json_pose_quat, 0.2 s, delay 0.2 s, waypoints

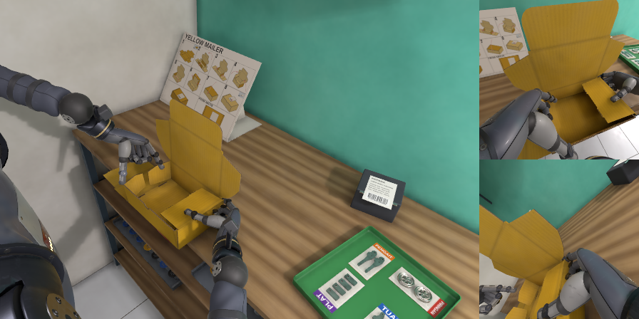R 473 63 887, -10 99 -12, 99 9 -12, 67, tips 22 -12 123, 15 97 126, 6 44 75, -10 41 67, -22 39 59. L 381 226 932, -6 -51 -86, -98 -12 14, 72, tips 15 13 123, 15 -105 124, 6 -44 74, -10 -40 66, -21 -39 60. Base. Camera 133 -424 1501, 53 59 -61, 77 -64 6
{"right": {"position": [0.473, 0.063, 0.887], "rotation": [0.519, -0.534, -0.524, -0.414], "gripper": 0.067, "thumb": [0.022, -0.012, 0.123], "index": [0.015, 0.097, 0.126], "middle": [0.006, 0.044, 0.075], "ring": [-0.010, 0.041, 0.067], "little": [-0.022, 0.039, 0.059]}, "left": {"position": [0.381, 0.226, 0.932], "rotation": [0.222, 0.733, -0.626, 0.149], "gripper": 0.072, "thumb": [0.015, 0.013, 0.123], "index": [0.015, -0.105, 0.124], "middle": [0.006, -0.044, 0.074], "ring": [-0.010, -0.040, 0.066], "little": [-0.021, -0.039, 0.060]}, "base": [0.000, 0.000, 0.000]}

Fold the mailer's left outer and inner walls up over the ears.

{"right": {"position": [0.471, 0.063, 0.879], "rotation": [0.514, -0.530, -0.530, -0.416], "gripper": 0.051, "thumb": [0.008, -0.007, 0.123], "index": [0.015, 0.092, 0.127], "ring": [-0.010, 0.041, 0.066], "little": [-0.021, 0.039, 0.059]}, "left": {"position": [0.382, 0.226, 0.931], "thumb": [0.016, 0.012, 0.123], "ring": [-0.010, -0.040, 0.065], "little": [-0.021, -0.039, 0.059]}, "base": [0.000, 0.000, -0.001]}
